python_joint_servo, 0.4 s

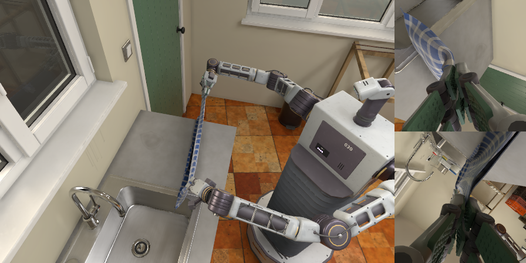R joints 128 127 -112 77 149 -93 71, 316 -700 1089, 68 72 -14, -71 59 -38, 3. L joints 76 -1 -55 53 92 -68 73, 693 -214 1123, 3 -79 -61, 50 -52 69, 2. Torso joints 363. Camera 974 276 2090, -35 -56 -75, -85 52 1
right.servo_j([2.229, 2.216, -1.961, 1.352, 2.597, -1.625, 1.233])
right.gripper.move(0.003)
left.servo_j([1.323, -0.019, -0.968, 0.919, 1.611, -1.190, 1.279])
left.gripper.move(0.002)
torso.move(0.363)

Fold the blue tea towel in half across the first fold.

right.servo_j([2.284, 2.380, -2.022, 1.457, 2.529, -1.669, 0.897])
right.gripper.move(0.000)
left.servo_j([1.243, 0.063, -0.992, 1.020, 1.630, -1.250, 1.311])
left.gripper.move(0.000)
